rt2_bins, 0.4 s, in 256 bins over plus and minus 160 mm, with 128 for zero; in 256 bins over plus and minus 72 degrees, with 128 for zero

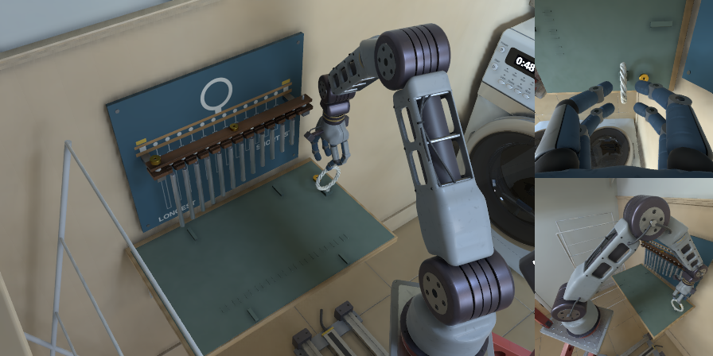R 547 -513 144, 0 0 -100, 71 -70 1, 30, tips 18 -23 146, 18 23 146, -18 22 147, -18 -23 147. Base. Camera 505 582 1165, 14 -69 -71, -98 -19 -1

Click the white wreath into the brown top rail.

0 127 124 123 128 128 128 194 128 128 128 128 128 128 128 128 128 128 128 128 128 128 128
